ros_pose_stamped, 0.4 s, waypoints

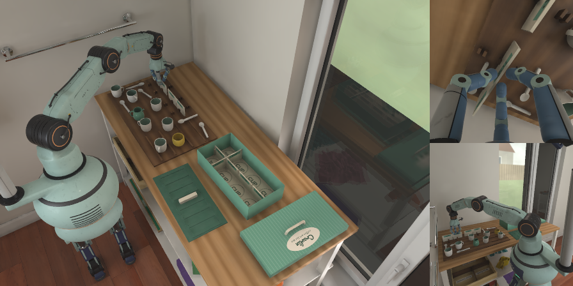R 359 -597 79, 0 -4 -100, -2 100 -4, 17, tips 0 -16 147, 15 8 147, -15 9 147. Base. Camera -1138 -50 1274, 58 -34 -73, -51 -86 0
pose: {position: {x: 0.3587, y: -0.5967, z: 0.0787}, orientation: {x: 0.011, y: -1.000, z: 0.018, w: 0.000}}
gripper: {position: 0.0173}
thumb: {thumb_x: 0.0000, thumb_y: -0.0160, thumb_z: 0.1470}
index: {index_x: 0.0146, index_y: 0.0083, index_z: 0.1470}
middle: {middle_x: -0.0149, middle_y: 0.0086, middle_z: 0.1468}
base: {forward: 0.0000, left: 0.0000, turn_left: 0.000}

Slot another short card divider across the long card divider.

pose: {position: {x: 0.3585, y: -0.5965, z: 0.0688}, orientation: {x: 0.011, y: -1.000, z: 0.018, w: 0.000}}
gripper: {position: 0.0000}
thumb: {thumb_x: 0.0000, thumb_y: -0.0089, thumb_z: 0.1470}
index: {index_x: 0.0067, index_y: 0.0037, index_z: 0.1471}
middle: {middle_x: -0.0072, middle_y: 0.0043, middle_z: 0.1469}
